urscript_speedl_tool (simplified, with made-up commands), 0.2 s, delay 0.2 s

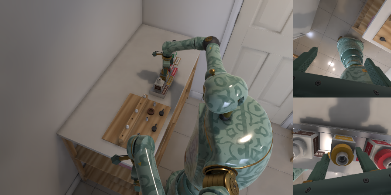R 163 1176 1202, -1 100 0, 5 1 100, 62. L 2 884 348, 0 100 0, 15 0 99, 110. Base. Camera 1292, 2 77 63, 100 -3 0

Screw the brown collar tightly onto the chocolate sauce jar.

right: speedl(in_tool([0.000, -0.004, -0.070, -0.01, -0.03, -1.42]), a=5)
right: rq_move(112)
left: speedl(in_tool([0.000, 0.000, 0.000, 0.00, 0.00, 0.00]), a=5)
left: rq_move(0)
set_base([0.000, 0.000, 0.00])
